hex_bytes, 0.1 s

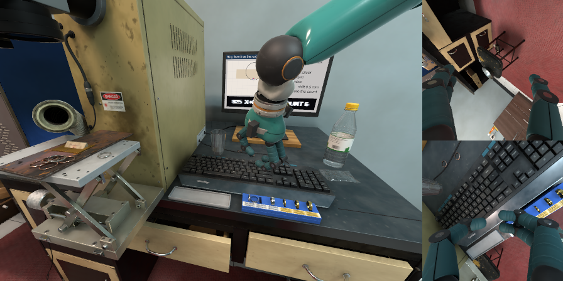R 114 206 364, 3 94 34, 61 25 -75, 19, tips 0 -18 130, 12 17 131, -12 17 131. L -258 443 -285, -40 57 72, -26 68 -68, 126, tips 0 75 145, 12 -74 147, -12 -74 147. Base. Head -34 23. Camera 1056, 0 39 92, 100 0 0

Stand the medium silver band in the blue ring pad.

7D282C7FC7997F58C1DA8800800800800800800800800800800800800800800800000800800800800800800800800800800800800800800
